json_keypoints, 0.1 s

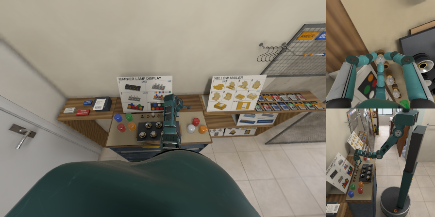R 564 146 53, 1 0 -100, -92 39 -1, 20, tips 0 -19 152, 16 9 152, -16 9 152. Base. Head 25 55. Camera 95 31 801, 51 25 -82, 43 -90 0
{"arm": {"points": [563.1, 145.9, 172.8, 582.2, 137.8, 52.9, 545.2, 153.5, 52.7], "thumb": [0.0, -18.7, 152.3], "index": [15.8, 9.1, 152.2], "middle": [-15.8, 9.1, 152.3]}, "base": [0.0, 0.0, 0.000], "head": [0.445, 0.965]}

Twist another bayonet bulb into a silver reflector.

{"arm": {"points": [563.1, 145.9, 174.7, 574.8, 141.0, 54.7, 552.7, 150.4, 54.6], "thumb": [0.0, 0.3, 141.3], "index": [-8.5, -4.5, 136.0], "middle": [8.3, -4.4, 136.2]}, "head": [0.443, 0.965]}
